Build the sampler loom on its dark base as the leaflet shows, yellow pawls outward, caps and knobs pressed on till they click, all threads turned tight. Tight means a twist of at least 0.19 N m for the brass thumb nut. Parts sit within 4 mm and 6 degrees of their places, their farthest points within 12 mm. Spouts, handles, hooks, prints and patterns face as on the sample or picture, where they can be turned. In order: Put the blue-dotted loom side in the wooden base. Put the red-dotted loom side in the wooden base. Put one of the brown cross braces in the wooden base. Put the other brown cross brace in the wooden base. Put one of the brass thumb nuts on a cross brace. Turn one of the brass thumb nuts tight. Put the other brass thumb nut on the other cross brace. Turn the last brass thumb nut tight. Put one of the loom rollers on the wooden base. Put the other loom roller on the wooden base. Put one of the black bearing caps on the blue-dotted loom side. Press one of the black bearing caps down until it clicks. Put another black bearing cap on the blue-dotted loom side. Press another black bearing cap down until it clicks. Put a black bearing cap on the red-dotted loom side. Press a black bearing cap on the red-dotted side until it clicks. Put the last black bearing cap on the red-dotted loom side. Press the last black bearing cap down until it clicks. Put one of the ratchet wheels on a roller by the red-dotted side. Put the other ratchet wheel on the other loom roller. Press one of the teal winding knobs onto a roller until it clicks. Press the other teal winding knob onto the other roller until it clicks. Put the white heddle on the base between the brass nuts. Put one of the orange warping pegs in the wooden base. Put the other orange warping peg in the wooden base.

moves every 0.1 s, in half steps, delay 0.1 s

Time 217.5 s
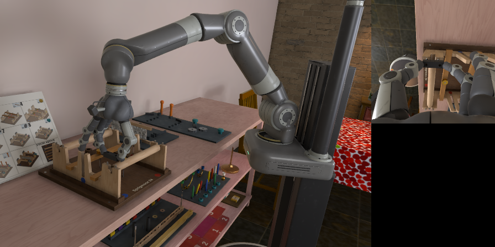C518 R452594457496600493414501550046t500464675i530595676m500534677r470595676e537497510

R502504500
R500500500
hold
hold
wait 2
R502508500500502498500
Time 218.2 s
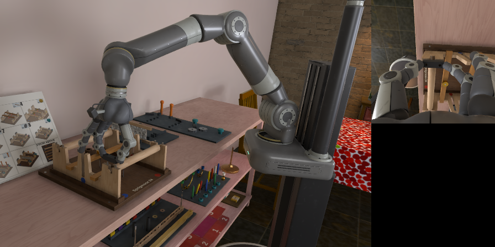C518 R452595457496600492414500551046t500464675i530595676m500534677r470595676e536497510

R502518500498502496500e488508507
R500520500e488508507
R500516504e494506502
R502508500e498502500
R500504500
